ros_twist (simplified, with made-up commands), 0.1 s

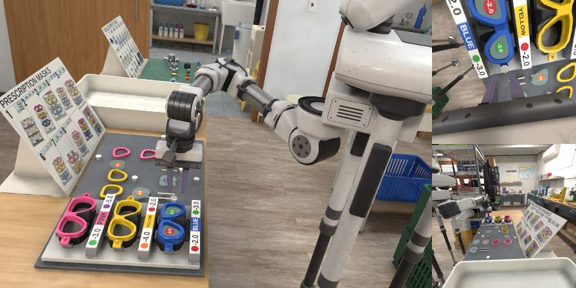R 543 202 91, 0 0 -100, 93 36 0, 23. Base. Camera 252 901 619, 25 -85 -46, -94 -33 11

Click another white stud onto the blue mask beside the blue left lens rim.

twist: {linear: {x: 0.014, y: -0.262, z: -0.038}, angular: {x: 0.00, y: 0.00, z: 0.00}}
gripper: {position: 0.026}
cmd_vel: {linear: {x: 0.000, y: 0.000}, angular: {z: 0.00}}
